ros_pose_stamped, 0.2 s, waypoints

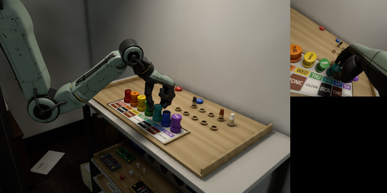R 529 129 89, 0 0 -100, 88 48 0, 30, tips 19 29 149, 31 78 150, 8 78 150, -13 51 67. Base. Camera 485 -733 528, -1 90 -43, 100 1 0
pose: {position: {x: 0.5294, y: 0.1290, z: 0.0892}, orientation: {x: -0.510, y: -0.860, z: 0.000, w: 0.001}}
gripper: {position: 0.0305}
thumb: {thumb_x: 0.0194, thumb_y: 0.0286, thumb_z: 0.1487}
index: {index_x: 0.0307, index_y: 0.0784, index_z: 0.1503}
middle: {middle_x: 0.0082, middle_y: 0.0779, middle_z: 0.1497}
ring: {ring_x: -0.0134, ring_y: 0.0515, ring_z: 0.0673}
base: {forward: 0.0000, left: 0.0000, turn_left: 0.000}

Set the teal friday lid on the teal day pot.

pose: {position: {x: 0.5295, y: 0.1290, z: 0.0898}, orientation: {x: -0.510, y: -0.860, z: 0.000, w: 0.001}}
gripper: {position: 0.0303}
thumb: {thumb_x: 0.0194, thumb_y: 0.0276, thumb_z: 0.1487}
index: {index_x: 0.0307, index_y: 0.0794, index_z: 0.1503}
middle: {middle_x: 0.0082, middle_y: 0.0789, middle_z: 0.1497}
ring: {ring_x: -0.0134, ring_y: 0.0506, ring_z: 0.0678}
base: {forward: 0.0002, left: 0.0000, turn_left: 0.001}
